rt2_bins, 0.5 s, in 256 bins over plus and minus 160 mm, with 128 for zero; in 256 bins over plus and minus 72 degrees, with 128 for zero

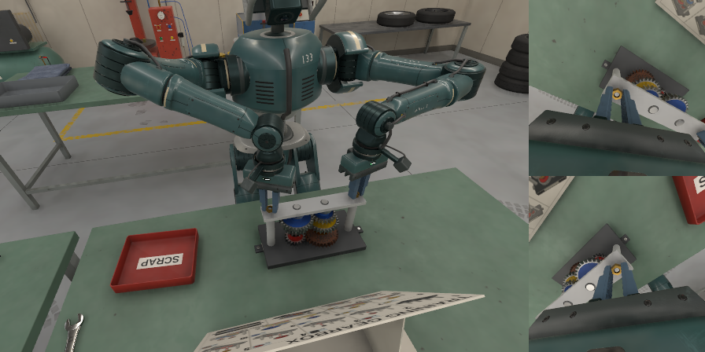R 404 -117 964, 0 -1 -100, -47 -88 1, 16. L 407 113 963, 0 -2 -100, 28 -96 1, 16. Base. Camera 873 -216 1443, -77 14 -62, 21 98 -3

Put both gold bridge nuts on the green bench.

0 128 128 128 128 128 232 234 128 128 128 129 129 230 234 128 128 128
